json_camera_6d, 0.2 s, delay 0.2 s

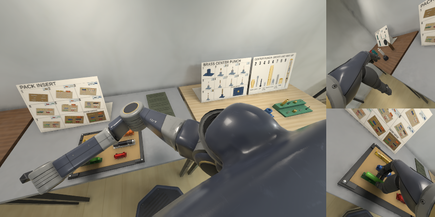R -375 257 545, 0 67 74, -24 -72 65, 8, tips 15 34 124, 23 58 125, 6 57 125, -10 43 56, -22 42 51. L -616 253 270, -35 52 78, 86 51 4, 96, tips 15 12 123, 21 -106 124, 4 -106 125, -13 -107 122, -28 -104 102. Base. Head -40 48. Camera 625, 0 -67 -74
{"right": {"position": [-0.375, 0.257, 0.545], "rotation": [-0.970, 0.180, -0.162, -0.242, -0.719, 0.651], "gripper": 0.008, "thumb": [0.015, 0.034, 0.124], "index": [0.023, 0.058, 0.125], "middle": [0.006, 0.057, 0.125], "ring": [-0.010, 0.043, 0.056], "little": [-0.022, 0.042, 0.051]}, "left": {"position": [-0.616, 0.253, 0.270], "rotation": [0.376, -0.687, 0.622, 0.859, 0.511, 0.045], "gripper": 0.096, "thumb": [0.015, 0.012, 0.123], "index": [0.021, -0.106, 0.124], "middle": [0.004, -0.106, 0.125], "ring": [-0.013, -0.107, 0.122], "little": [-0.028, -0.104, 0.102]}, "base": [0.000, 0.000, 0.000], "head": [-0.697, 0.837]}

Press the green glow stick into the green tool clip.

{"right": {"position": [-0.375, 0.266, 0.553], "rotation": [-0.970, 0.179, -0.161, -0.241, -0.719, 0.651], "gripper": 0.000, "thumb": [0.016, 0.058, 0.114], "index": [0.021, 0.046, 0.120], "middle": [0.005, 0.045, 0.119], "ring": [-0.011, 0.043, 0.056], "little": [-0.021, 0.042, 0.051]}, "left": {"position": [-0.616, 0.253, 0.271], "rotation": [0.376, -0.685, 0.624, 0.858, 0.511, 0.044], "gripper": 0.096, "thumb": [0.015, 0.012, 0.123], "index": [0.021, -0.106, 0.124], "middle": [0.004, -0.106, 0.125], "ring": [-0.013, -0.107, 0.122], "little": [-0.028, -0.104, 0.102]}, "base": [0.000, 0.000, 0.000], "head": [-0.697, 0.837]}
